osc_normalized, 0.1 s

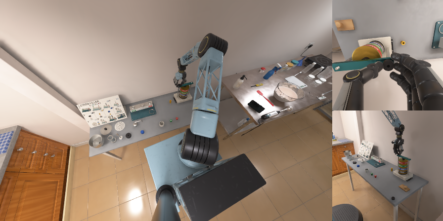R 787 -320 287, 1 0 -100, 23 97 0, 26, tips 0 -24 175, 30 16 176, 0 26 179, -30 18 176. Camera 3 176 1202, 48 -20 -85, -39 -92 0

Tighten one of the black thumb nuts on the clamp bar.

[-0.007, -0.001, -0.005, 0.001, -0.001, -0.285, 0.85, 0.000, 0.000, 0.000, 0.000, 0.000, 0.000, 0.000, 0.000, 0.000, 0.000, -0.007, 0.001]
